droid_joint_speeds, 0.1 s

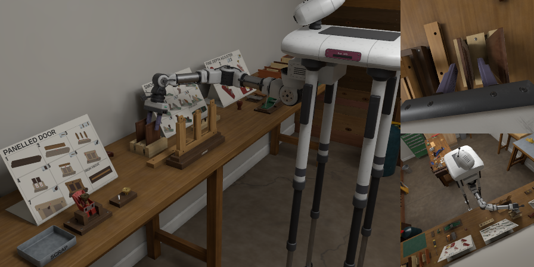R joints 8 93 -86 72 -80 76 -26, 787 371 130, 0 34 -94, 100 -1 0, 42. Torso joints 664. Base. Camera -450 1820 931, 51 -76 -41, -83 -55 0

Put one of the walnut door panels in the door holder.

[0.00, 0.00, 0.00, 0.00, 0.00, 0.00, 0.00, 0.99, 0.000, 0.000, 0.000, 0.00]
